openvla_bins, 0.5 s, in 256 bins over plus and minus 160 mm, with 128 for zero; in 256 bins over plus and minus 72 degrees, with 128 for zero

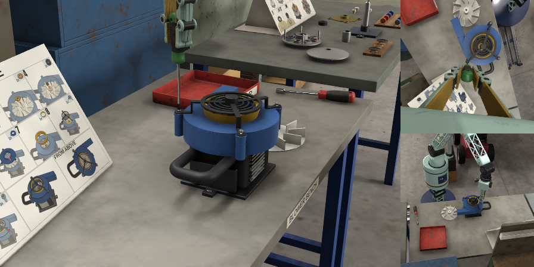R -44 -200 1175, -1 92 40, 54 34 -77, 30. Base. Camera 603, 0 -92 -40

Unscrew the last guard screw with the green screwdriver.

128 128 127 128 56 96 0 128 128 128
